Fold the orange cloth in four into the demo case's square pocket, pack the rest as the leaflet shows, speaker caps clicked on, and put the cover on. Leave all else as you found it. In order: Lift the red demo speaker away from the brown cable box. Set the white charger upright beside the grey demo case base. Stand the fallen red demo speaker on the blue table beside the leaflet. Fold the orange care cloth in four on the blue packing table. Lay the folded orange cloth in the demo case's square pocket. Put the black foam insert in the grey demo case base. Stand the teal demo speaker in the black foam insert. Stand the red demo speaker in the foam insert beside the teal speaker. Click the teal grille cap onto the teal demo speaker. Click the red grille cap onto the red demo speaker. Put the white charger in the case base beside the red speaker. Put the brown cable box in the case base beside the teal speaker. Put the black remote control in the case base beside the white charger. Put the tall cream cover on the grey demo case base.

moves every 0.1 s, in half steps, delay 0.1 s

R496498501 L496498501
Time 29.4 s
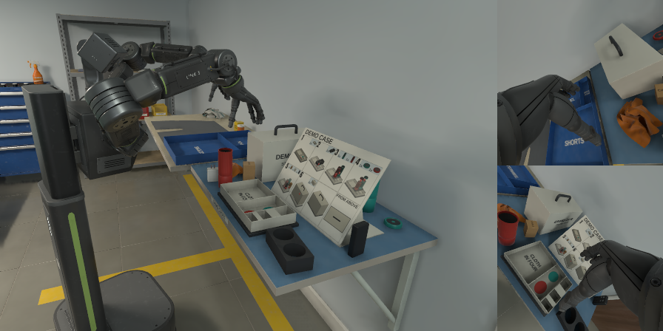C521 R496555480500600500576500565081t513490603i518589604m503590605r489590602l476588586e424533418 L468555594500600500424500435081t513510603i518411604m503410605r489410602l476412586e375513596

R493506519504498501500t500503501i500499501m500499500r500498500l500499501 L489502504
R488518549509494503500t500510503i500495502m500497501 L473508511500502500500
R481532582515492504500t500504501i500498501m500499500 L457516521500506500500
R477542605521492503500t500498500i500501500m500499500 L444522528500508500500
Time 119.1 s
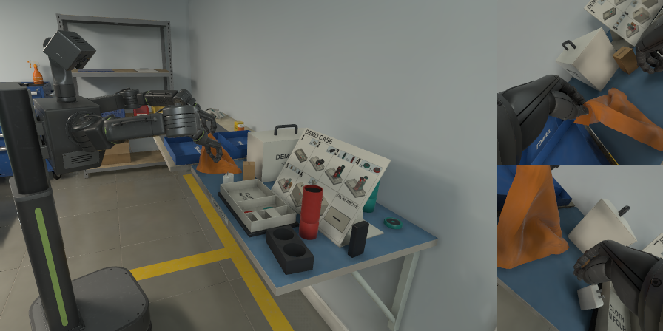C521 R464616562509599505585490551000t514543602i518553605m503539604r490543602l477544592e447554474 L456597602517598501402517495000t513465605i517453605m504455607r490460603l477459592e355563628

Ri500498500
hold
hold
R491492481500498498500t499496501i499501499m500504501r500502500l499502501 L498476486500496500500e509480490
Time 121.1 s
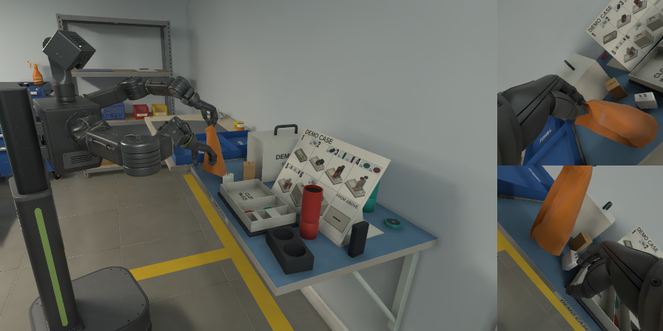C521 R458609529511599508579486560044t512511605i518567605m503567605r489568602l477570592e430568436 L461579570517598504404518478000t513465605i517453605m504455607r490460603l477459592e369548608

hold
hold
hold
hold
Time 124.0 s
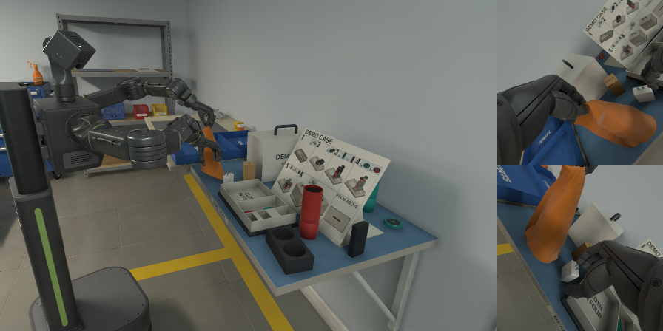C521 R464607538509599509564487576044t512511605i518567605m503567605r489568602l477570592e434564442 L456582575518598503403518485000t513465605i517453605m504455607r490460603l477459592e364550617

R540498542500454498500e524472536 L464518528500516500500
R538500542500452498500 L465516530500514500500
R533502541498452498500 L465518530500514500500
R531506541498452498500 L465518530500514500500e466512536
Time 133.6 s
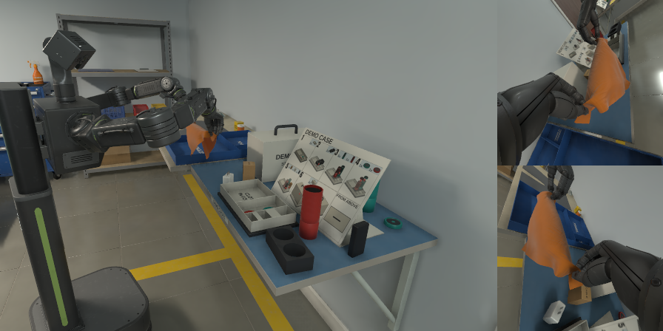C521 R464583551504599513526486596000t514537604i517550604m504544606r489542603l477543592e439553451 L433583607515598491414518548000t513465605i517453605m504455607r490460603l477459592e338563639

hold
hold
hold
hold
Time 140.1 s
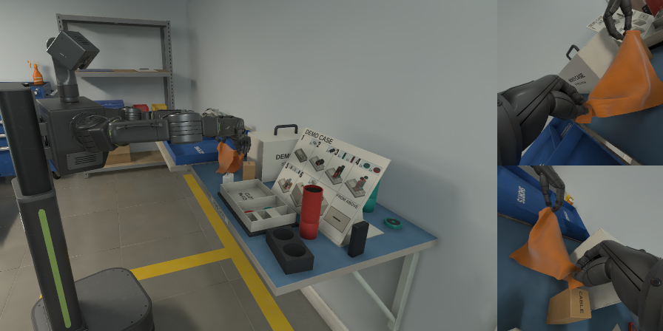C521 R492609568506598520529479593000t514537604i517550604m504544606r489542603l477543592e452558470 L469614622546588490414547520000t513464605i517453605m504455607r490460603l477459592e355586628

R467498510500502500500e499484506 L471498511 B505486503
R467498512e499484508 L469498511 B505485503
R466498514e500484510 L470498513500502500500 B506484503
R466500512e499486508 L468498514 B506484503
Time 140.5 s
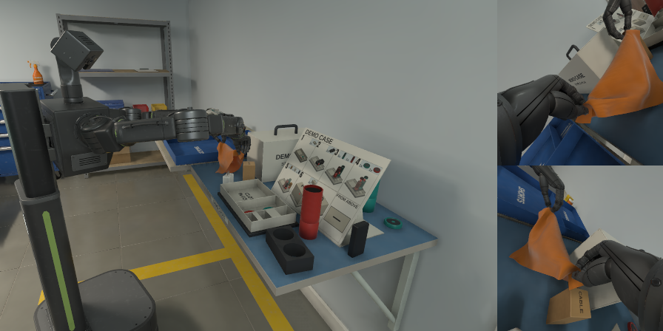C521 R492608568506598520529479593000t514537604i517550604m504544606r489542603l477543592e457556468 L468614622546588490414547520000t513464605i517453605m504455607r490460603l477459592e355587627

R465498510500502500500 L470498513 B506484503
R466498512 L468498514500502500500 B505485504
R466496512 L469498511 B505485504
R466498512 L469498511e478500512 B505486503
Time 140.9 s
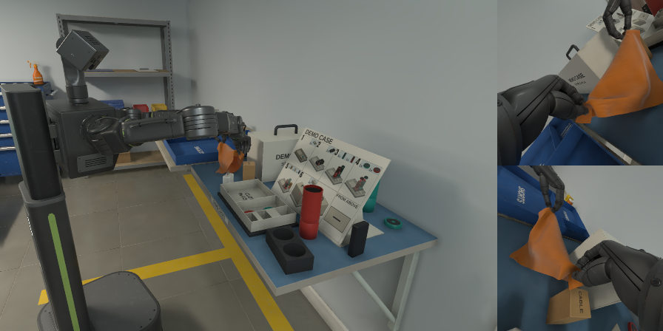C521 R492608568506598520529479593000t514537604i517550604m504544606r489542603l477543592e463553467 L468614622546588490414547520000t513464605i517453605m504455607r490460603l477459592e355587627

R469498511500502500500 L471498511500502500500e480498512 B505486503
R471500509 L475498510 B505487503
R473498509 L477498510 B505489503
R477498506 L479498508498502500500 B504491502
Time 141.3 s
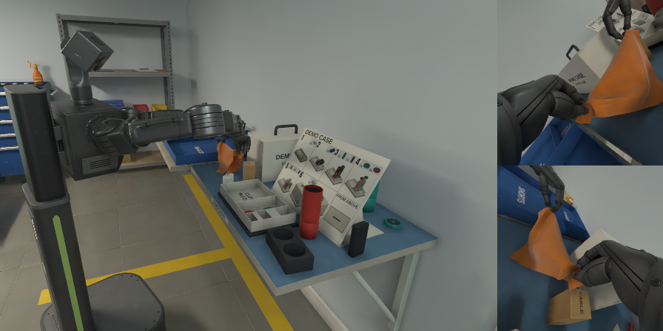C521 R492608568506598520529479593000t514537604i517550604m504544606r489542603l477543592e469552466 L468613622546588490414547520000t513464605i517453605m504455607r490460603l477459592e354587626

R479498508 L481498507 B503492502
R483498505 L483498505 B502493501
R486498502 L488498502 B501495501
L492498501
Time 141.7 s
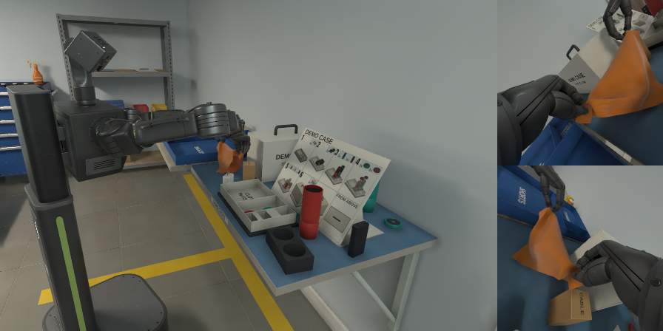C521 R492608568506598520528479594000t514537604i517550604m504544606r489542603l477543592e472551465 L468613622545588489414547520000t513464605i517453605m504455607r490460603l477459592e355587625

R494498501 L494498501
R496498501500502500500
hold
hold
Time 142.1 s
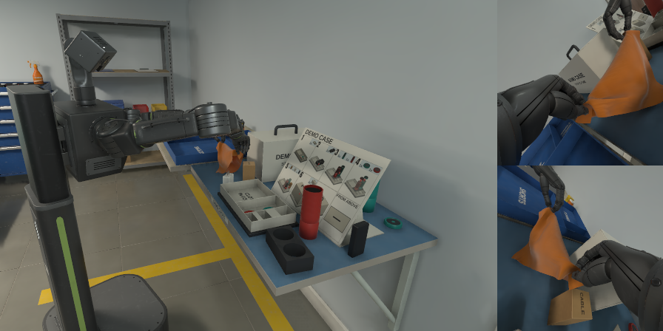C521 R491608568506598520529479593000t514537604i517550604m504544606r489542603l477543592e473551465 L467613622545588489414547520000t513464605i517453605m504455607r490460603l477459592e354587625

hold
R502500500500498500500 L512510500500494502500
R505502503500496500500 L529520501501490504500
R509504505498494500500 L541530501503484508500
R511506506 L545532503503484508500
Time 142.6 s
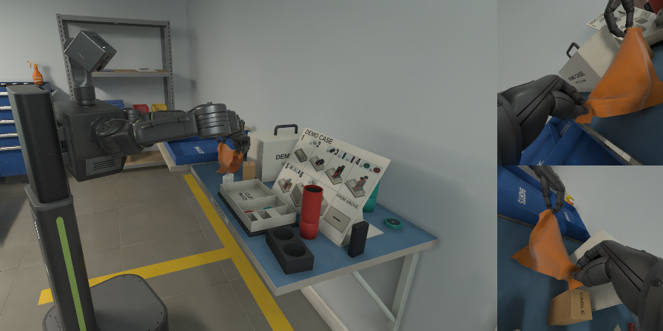C521 R492608568506598520528479594000t514537604i517550604m504544606r489542603l477543592e473551466 L469615622545589490413546518000t513464605i517453605m504455607r490460603l477459592e356587624

R511504504498494500500 L543532501503482508500
R509504505 L540530499501484506500
R507504507498494498500 L538528498501484506500
R507506507498494498500 L536532496501484508500
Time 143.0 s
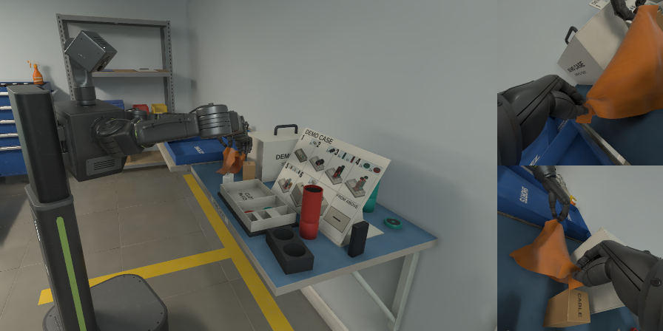C521 R494610569505598519525481595000t514537604i517550604m504544606r489542603l477543592e473553468 L478622623541591496409541508000t513464605i517453605m504455607r490460603l477459592e367587619

R508506509498494500500 L536530496501484508500
R508506509498496500500 L534530494501484508500
R506506509498496500500 L532528495501484506500
R503504508 L528526495503486506500
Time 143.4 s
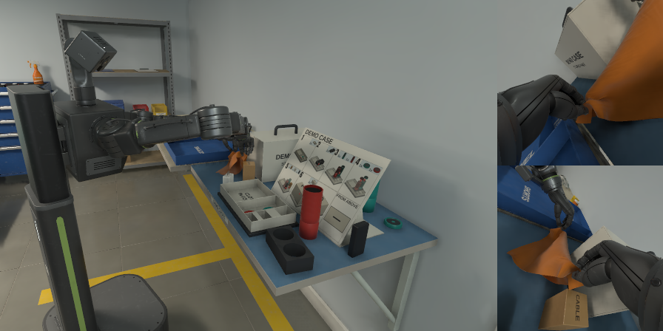C521 R496611571504598518522482596000t514537604i517550604m504544606r489542603l477543592e474554470 L484627623537593499407537501000t513464605i517453605m504455607r490460603l477459592e373587615

R503502504 L518516497
R500500502500498500500 L508508497
L500500498500498500500
hold
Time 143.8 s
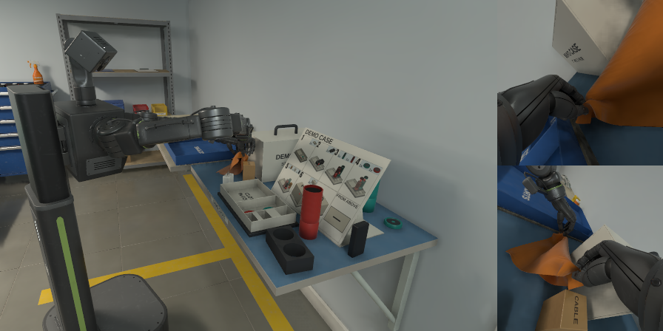C521 R497612572503598517521483596000t514537604i517550604m504544606r489542603l477543592e474555471 L488631623534594502406534496000t513464605i517453605m504455607r490460603l477459592e378587611

hold
Lt502477490
Lt501488495i500502499m500502498r499493501l498494501
Lt500509499i500489500m499487499r499485501l498482502
Lt499523500i500481501m500480499r499477500l500476500
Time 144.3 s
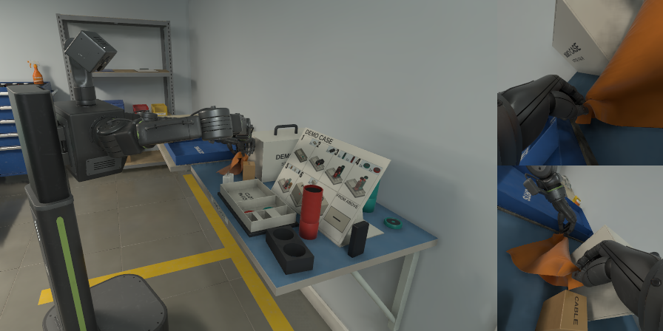C521 R497612572503598517520483596000t514537604i517550604m504544606r489542603l477543592e474555471 L488631623534594502406534495000t513464605i517452605m504454607r489457603l476455592e378587611

Lt499527500i500481501m500483499r500478499
Lt500518500i500489500m500488499r501486499l501491499
Ll501494499
Lm500497500
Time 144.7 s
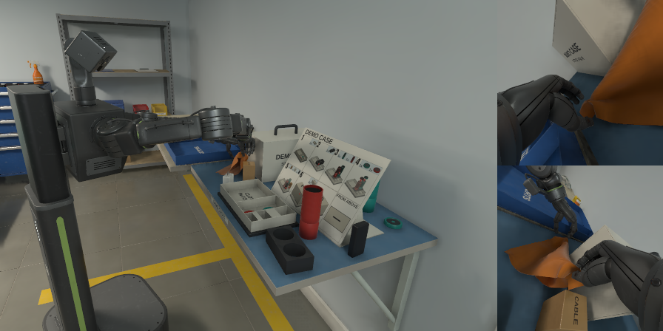C521 R497612572503598517520482596000t514537604i517550604m504544606r489542603l477543592e474555471 L488631623534594502406534495042t513488605i517433605m503434605r489433603l476434592e378587611

hold
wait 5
L495494497
L492472491501496504500
L487448484499490508500
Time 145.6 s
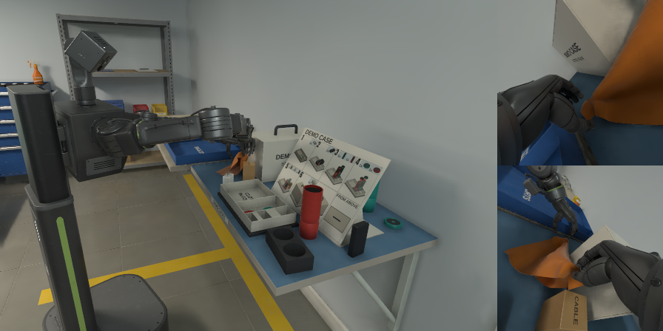C521 R497612572503598517520482596000t514537604i517550604m504544606r489542603l477543592e474555471 L488630622534594502406534495044t513489605i517432605m503432605r489432602l477431592e378586611

L482428475498482511500e491442520
L478428465498476512500e492440515
L472446456496470515500e496446511
L471468448494466513500
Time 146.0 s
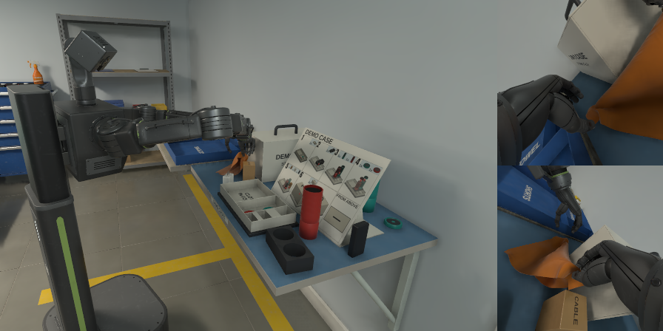C521 R497612572503598517520483596000t514537604i517550604m504544606r489542603l477543592e474554471 L486619618528596504405528484044t513489605i517432605m503432605r489432602l477430592e376576615

L468486445494462513500
L468492445494462511500
L466496443494460511500
L466498443494460511500
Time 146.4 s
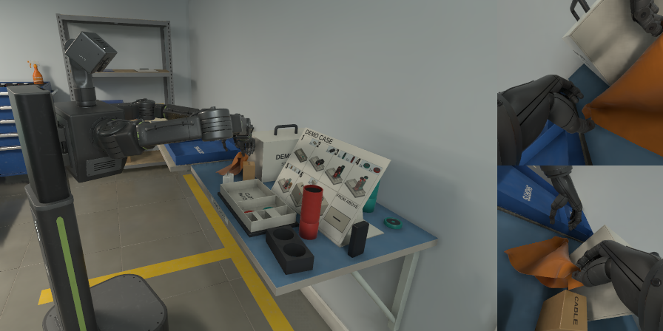C521 R497612572503598517520482596000t514537604i517550604m504544606r489542603l477543592e474555471 L481617610520598506408521466044t513489605i517432605m503432605r489432602l477430592e376573615

L468498443494460513500
L468498445494460513500e532484472
L468502445494462513500e532480472
L471506446494462511500e531472466
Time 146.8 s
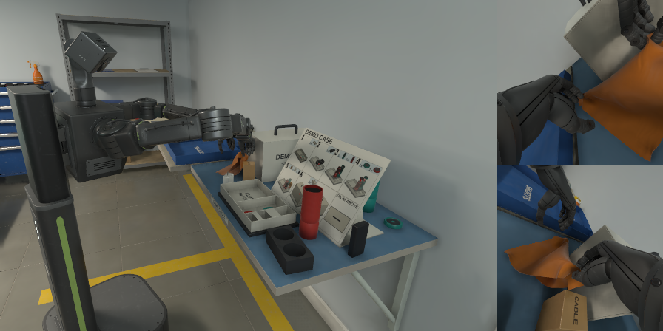C521 R497612572503598517520482596000t514537604i517550604m504544606r489542603l477543592e474555471 L476617600512599506418514444044t513489605i517432605m503432605r489432602l477430592e380572612

L475518449494464511500e536474461
L480526455493466509500e532478462
L485536462493470509500e532482460
L488540466493472507500e528492463
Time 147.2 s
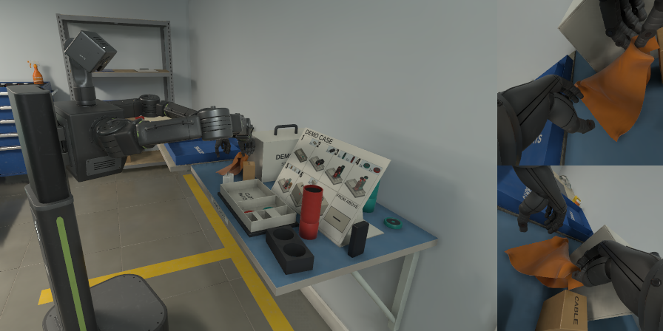C521 R497612572503598517520483596000t514537604i517550604m504544606r489542603l477543592e474555471 L472619591505600504432506427044t513489605i517432605m503432605r489432602l477430592e385567606

L489540471493474505500e528492463
L490536475495478505500e525492465
L493524483496486503500
hold
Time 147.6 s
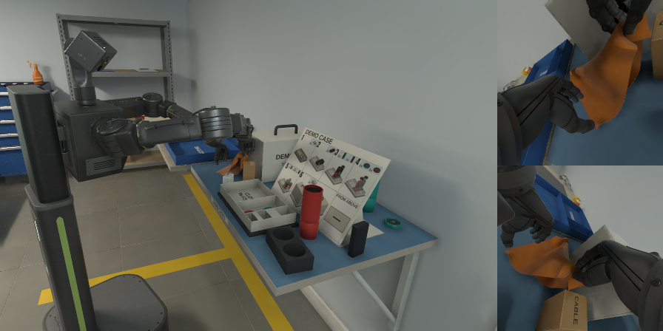C521 R497612572503598517520483596000t514537604i517550604m504544606r489542603l477543592e474555471 L470627585500600500446501416044t513489605i517432605m503432605r489432602l477430592e391565599

hold
hold
hold
L498520498500504500500
L497540496500508500500
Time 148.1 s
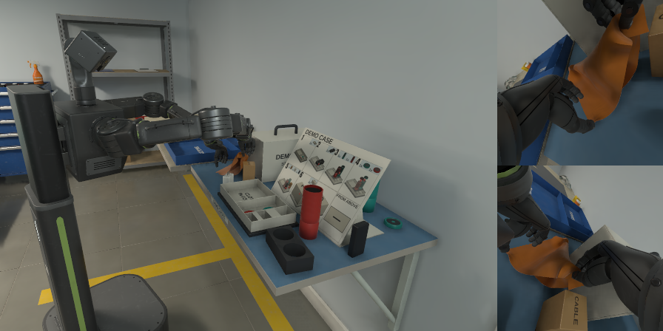C521 R497612572503598517520483596000t514537604i517550604m504544606r489542603l477543592e474555471 L470628585500600500447500415044t513489605i517432605m503432605r489432602l477430592e391565599

Re501502506 L497556496500510500500e502544500
L499552496500510500500e500548500
L497536496e500542500
Le498520500
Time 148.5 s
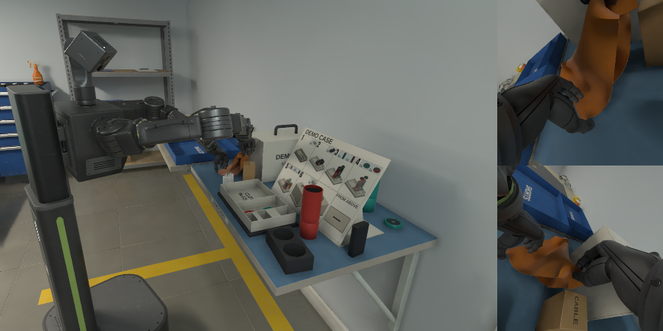C521 R497612572503598517520482596000t514537604i517550604m504544606r489542603l477543592e474555471 L470637584500600500442500418044t513489605i517432605m503432605r489432602l477430592e391572599

hold
hold
hold
hold
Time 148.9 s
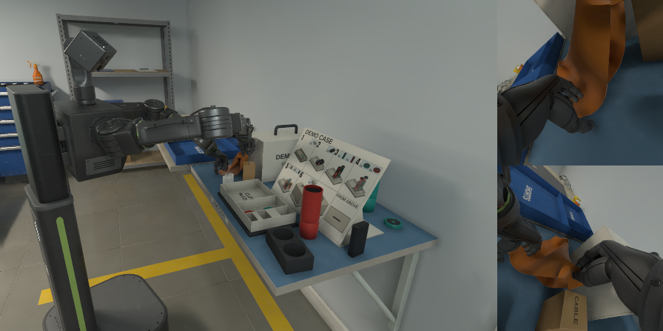C521 R497612572503598517520482596000t514537604i517550604m504544606r489542603l477543592e474555471 L470638584500600500442500419045t513489605i517432605m503432605r489432602l477430592e391573599

Lt500494500i500505500m500505500r500505500l500505500
hold
Li500505500r500505500l500505500
Lt500496500i500505500m500505500r500506500l500505500
Lt500496500i500505500r500506500l500505500
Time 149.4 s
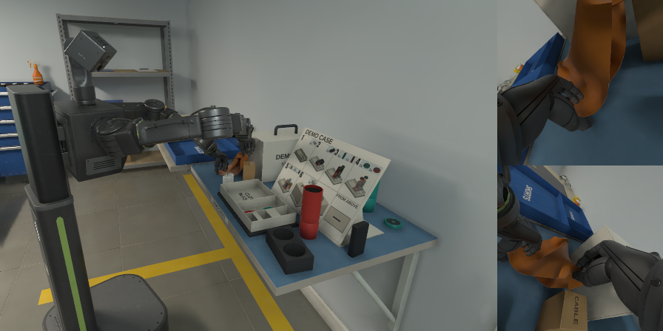C521 R497612572503598517520482596000t514537604i517550604m504544606r489542603l477543592e474555471 L470638584500600501442501419036t513484605i517434605m503435605r489437603l477436592e391573599

Lt500496500i500505500m500504500r500506500l500505500
Lt500496500i500505500m500504500r500506500l500505500
Lt499496500i500505500m500504500r500506500l500505500
Lt499495500i500505500m500504500r500506500l500505500
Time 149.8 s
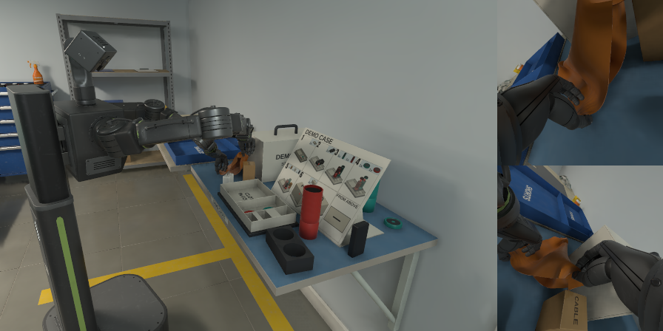C521 R497612572503598517520482596000t514537604i517550604m504544606r489542603l477543592e474555471 L470638584500600501442501419029t513480605i517436605m503439605r489444603l476442592e391573599

L498504498t500495500i500506500m500504500r500506500l500505500
Lt500495500m500504501r500506500l501505500
Lt500495500i500501500m500504501r500506499l501505500
L496504499t500495500m500505500r500506499l500505500
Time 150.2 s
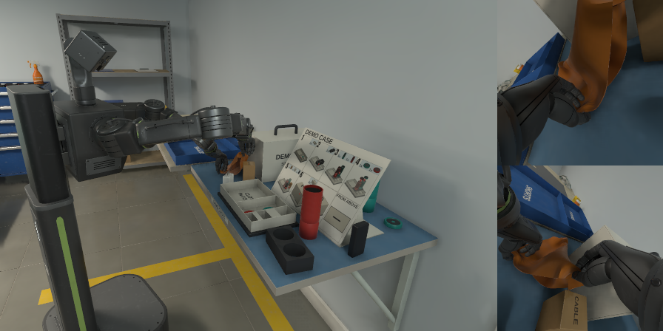C521 R497612572503598517520482596000t514537604i517550604m504544606r489542603l477543592e474555471 L470638584500600501442501419020t513474605i517438606m503444606r489453603l477449592e391573599

Lt500495500m500506500r500506500l500505500
L496502499t500495500m500506500r500505500l500505500
Lt500495500m500501500r500505500l500505500
L496504499t500495500l500505500
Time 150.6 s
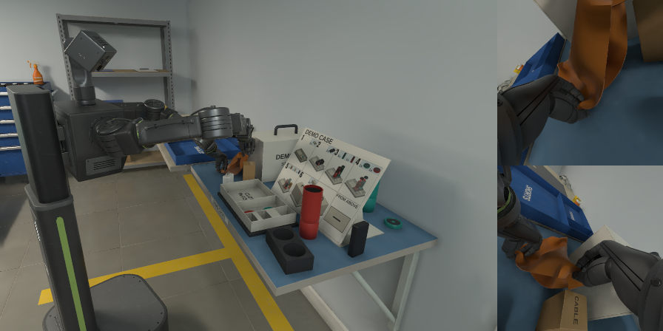C521 R497612572503598517520482596000t514537604i517550604m504544606r489542603l477543592e474555471 L470638584500600501442501419012t513468605i517439606m503448606r489460602l477455592e391572599

Lt500494500l500504500
Lt500494500
L498502498t500494498i500504499m500502499r500489500l500496500
Lt501487495i500510498m500506498r500490500l501491500
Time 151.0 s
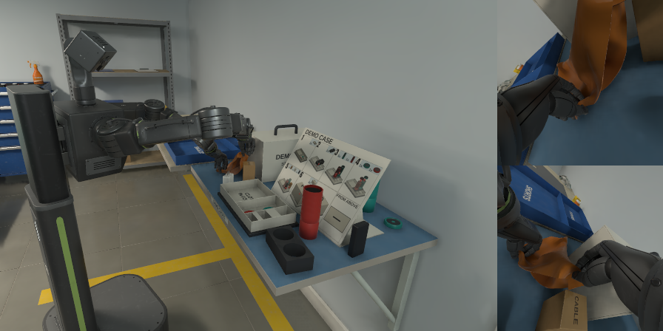C521 R497612572503598517520482596000t514537604i517550604m504544606r489542603l477543592e474555471 L470638584500600501442501419006t513462605i517438606m503447606r489462602l476460592e391573599

Lt502481491i500514497m500508497
L496502499t502482491i500512497
Lm501507498
Lt501485493
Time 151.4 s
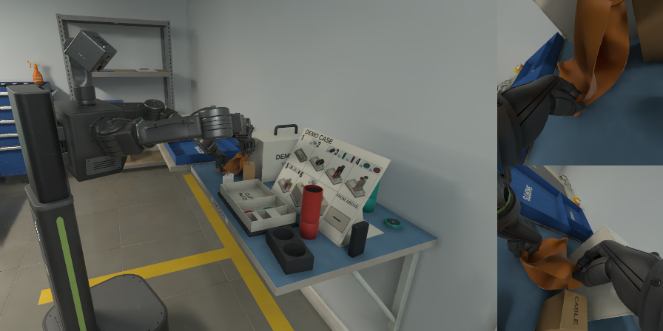C521 R497612572503598517520482596000t514537604i517550604m504544606r489542603l477543592e474555471 L470638584500600500442500419000t514456603i517443605m503450605r489452602l477451592e391573599

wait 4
Lt501485492i500511497
hold
L496492499500502500500
L496476499e500472502
L492458501502504498500e498448502
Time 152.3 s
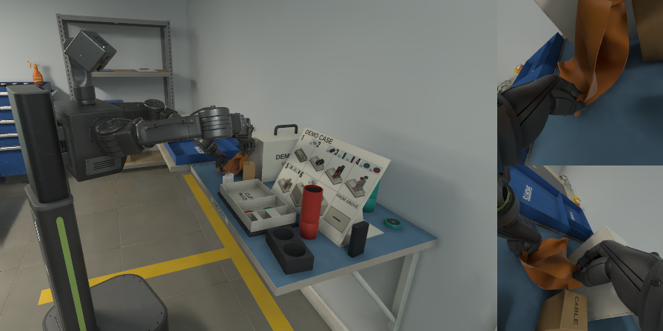C521 R497612572503598517520483596000t514537604i517550604m504544606r489542603l477543592e474555471 L470637584500600500441500419000t514455603i518443605m504450605r489452602l477451592e391571599

L489444504503504495500m500507497e493430505
L479438506505506495500e486428511
L471434511507508495500e478424514
L464434514509510492500e471426519
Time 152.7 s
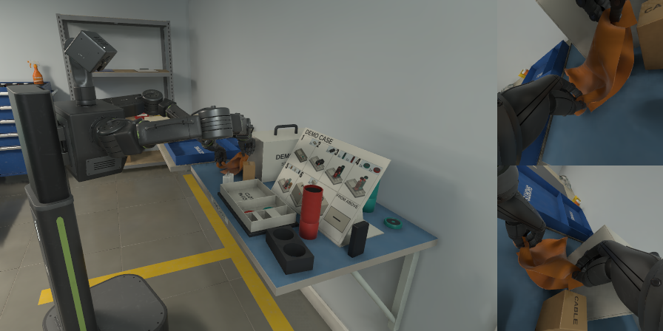C521 R497612572503598517520482596000t514537604i517550604m504544606r489542603l477543592e474555471 L468627584503600503438505421000t514455603i519443605m503451605r489452602l477451592e389559601

L458432515509512492500e462430525
L456434516509512492500
L458440515507510495500
L468454514505508495500
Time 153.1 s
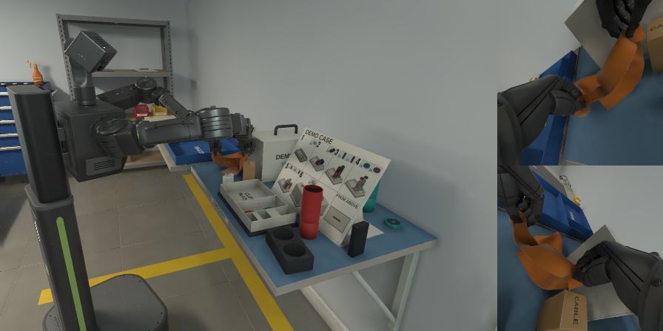C521 R497612572503598517520482596000t514537604i517550604m504544606r489542603l477543592e474555471 L462617587508599508434511426000t514455603i519443605m503451605r489452602l477451592e384550604

L481472507
hold
hold
hold
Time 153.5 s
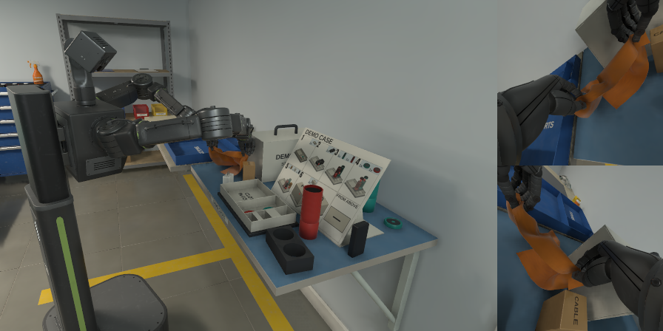C521 R497612572503598517520482596000t514537604i517550604m504544606r489542603l477543592e474555471 L459612588510599509432513428000t514455603i519443605m503451605r489452602l477451592e379545607

hold
hold
hold
hold
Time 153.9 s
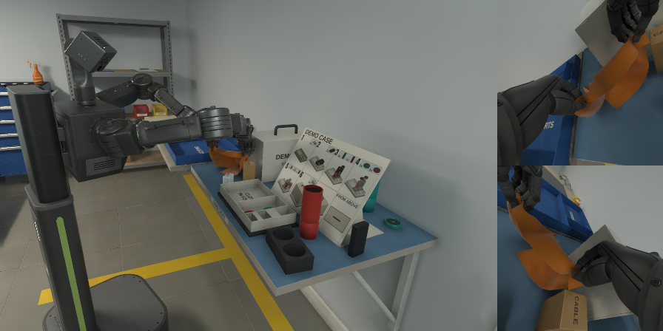C521 R497612572503598517520482596000t514537604i517550604m504544606r489542603l477543592e474555471 L459612588509599509432513428000t514455603i519443605m503451605r489452602l477451592e379545607

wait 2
R492478499 L492478501
R488456500 L488454502e486470500
R484432501500502500500 L484430503e477444494
R482418501500506498500 L480418501499502496500e466434494
R482414501502516498500 L476414502496506490500e454442504
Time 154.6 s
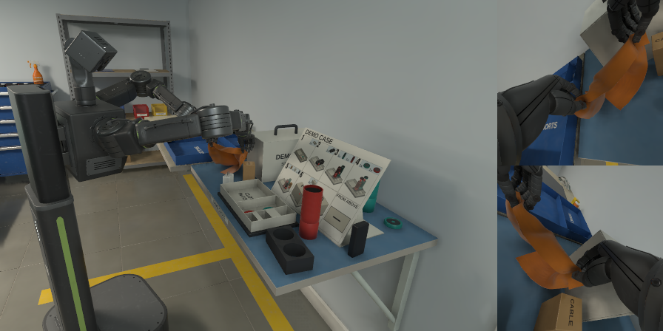C521 R496606572503598517521482596000t514537604i517550604m504544606r489542603l477543592e474552470 L458606588510599510432513428000t514455603i519443605m503451605r489452602l477451592e377541607

R482414501504526497500 L474414504494510487500
R484416501506534499500e479442497 L473416507493512483500
R484418501506536499500 L473418507493512481500
R486420498504538497500 L473420507491512481500
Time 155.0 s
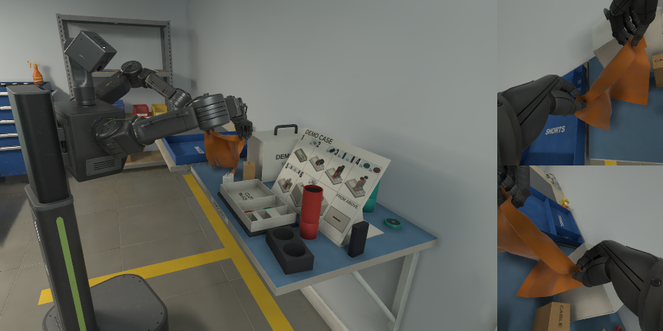C521 R493592572507598518533480592000t514537604i517550604m504544606r489542603l477543592e471544469 L454592589517598506430516431000t515455602i519443605m503451605r489452602l477451592e368532609

R483422497504538497500 L472422503491512481500
R472424489503536495500 L461426496491512481500e431484526
R456432479504532497500 L447432485491512483500
R435452464504522497500 L430452467494508489500
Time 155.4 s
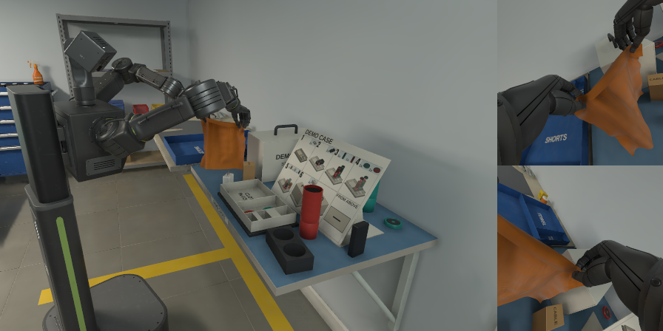C521 R491578571512597519552478582000t514537604i517550604m504544606r489542603l477543592e467535468 L450578589528596500427521435000t515454602i519443605m503451605r489452602l477451592e356529614

R423472454e481480461 L419472455
R427490453e483488462 L425492454
R443498461 L441498461
R463502476 L466500477
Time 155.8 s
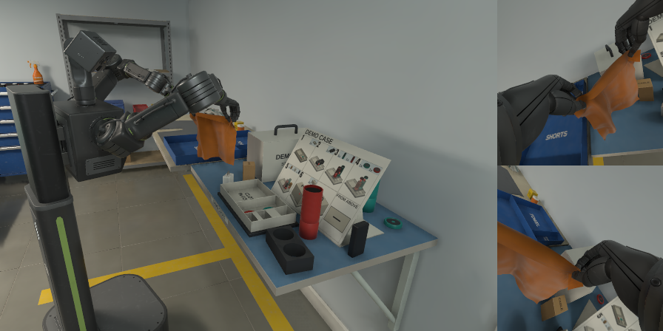C521 R480572564516597520560475576000t514537604i517550604m504544606r489542603l477543592e464531462 L438572582534594497426524437000t515454602i519443605m503451605r489452602l477451592e346526615

L484500491
R493500497498500500500
hold
hold
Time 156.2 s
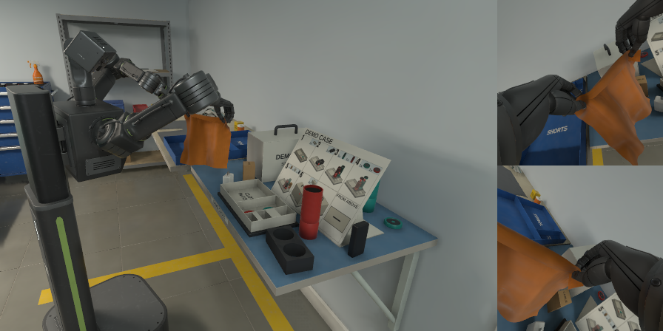C521 R476572561515597519560476576000t514537604i517550604m504544606r489542603l477543592e463530459 L434572579533594497426523437000t515454602i519443605m503451605r489452602l477451592e344525615

hold
hold
hold
hold
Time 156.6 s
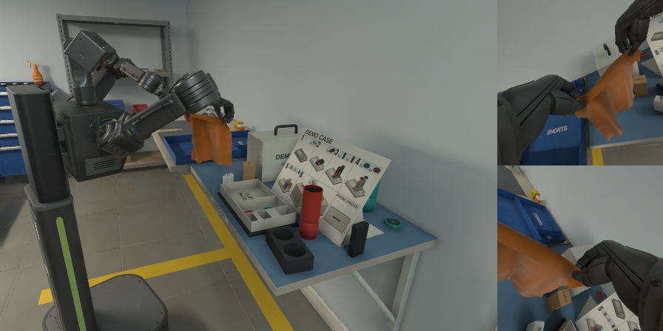C521 R476572561515597519560476576000t514537604i517550604m504544606r489542603l477543592e463530459 L434572579533594497426523437000t515454602i519443605m503451605r489452602l477451592e344525615

hold
hold
hold
hold
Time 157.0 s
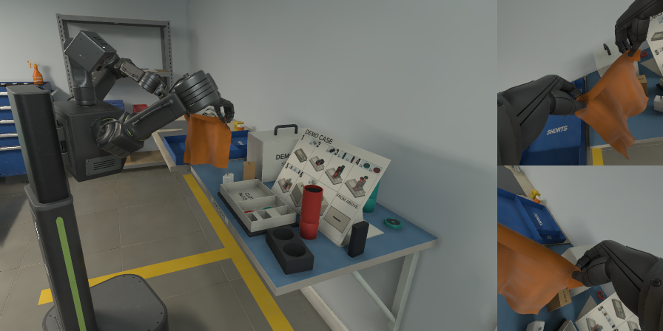C521 R476572561515597519560476576000t514537604i517550604m504544606r489542603l477543592e463530459 L434572579533594496426523437000t515454602i519443605m503451605r489452602l477451592e345525615

hold
hold
hold
hold
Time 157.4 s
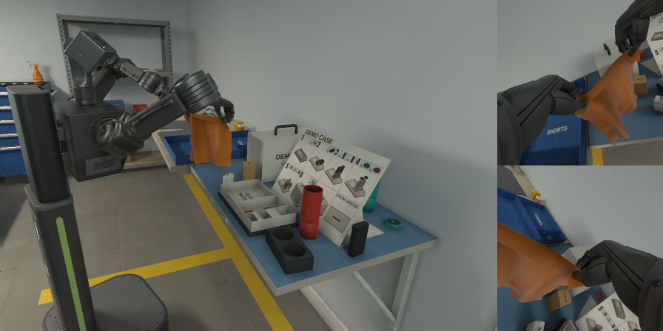C521 R476572561515597519560476576000t514537604i517550604m504544606r489542603l477543592e463530459 L434572579533594496426523437000t515454602i519443605m503451605r489452602l477451592e345525615

hold
hold
R498494500 L496494499e498494500
R498482500e500484502 L496480499e498480498
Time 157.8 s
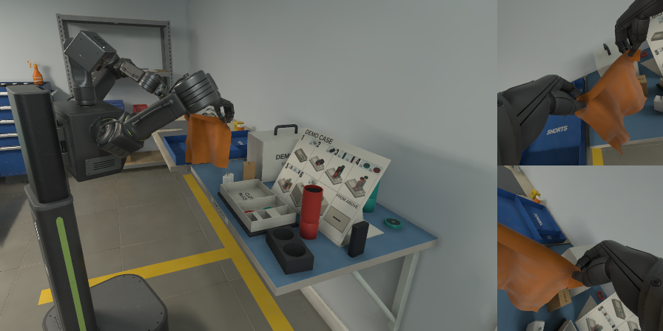C521 R476572561515597519560476576000t514537604i517550604m504544606r489542603l477543592e463530459 L434572579533594496426523437000t515454602i519443605m503451605r489452602l477451592e345525615

R498462500e500468502 L496462499e496464499
R498446498e500456500 L498446500e496454501
R498438498e500448500 L498438500e498450500
R498442498e500448502 L498442500500500498500e498450500
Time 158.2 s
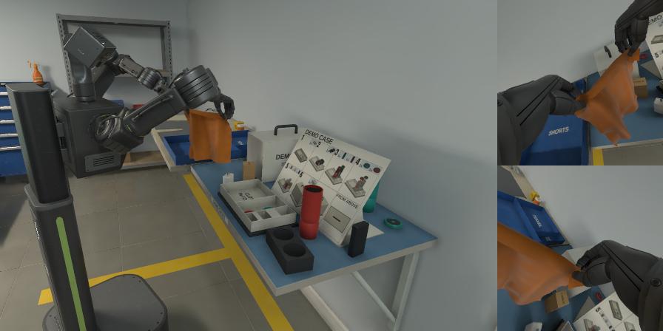C521 R476567561515597519560476576000t514537604i517550604m504544606r489542603l477543592e463526459 L433567579533594496426523437000t515454602i519443605m503451605r489452602l477451592e344520615

R498454500e502450502 L498454498e500452502
R498472500e503464504 L498472498e505464503
L498488498
R498498498
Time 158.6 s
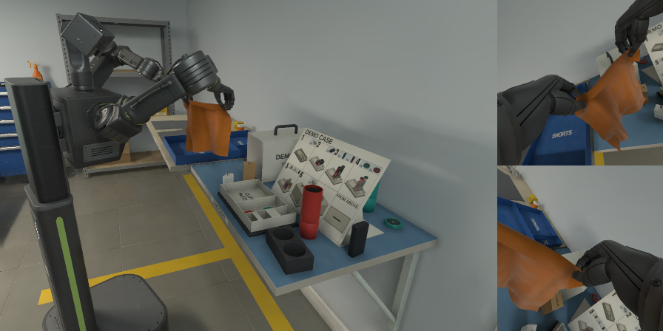C521 R476558561515597519560476576000t514537604i517550604m504544606r489542603l477543592e463517460 L434558579533594496426524437000t515454602i519443605m503451605r489452602l477451592e344511615

hold
hold
hold
hold
